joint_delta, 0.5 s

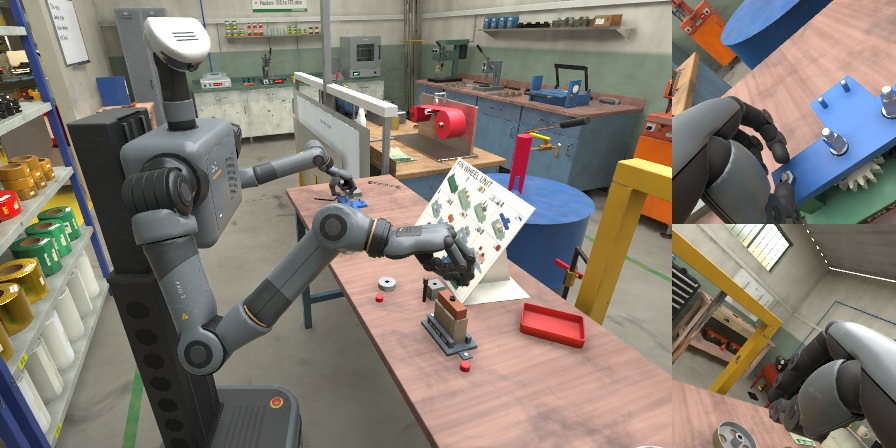R joints 10 21 2 126 -4 -63 24, 607 -340 1117, 63 -14 -77, 75 -16 64, 0, tips 16 41 123, 24 52 125, 6 50 124, -13 41 61. L joints -23 40 28 112 42 -66 9, 400 586 884, 0 0 -100, -94 -34 0, 7, tips 17 -30 107, 25 -63 109, 6 -44 75, -13 -40 67. Torso joints 674. Base. Camera 426 -886 1485, -3 90 -44, 100 3 -3

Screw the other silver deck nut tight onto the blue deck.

R500499499499499501500500t501503499i500498499m500499499r500500500 L566417444513198375845499t499501500i500500500m500500500r500500499
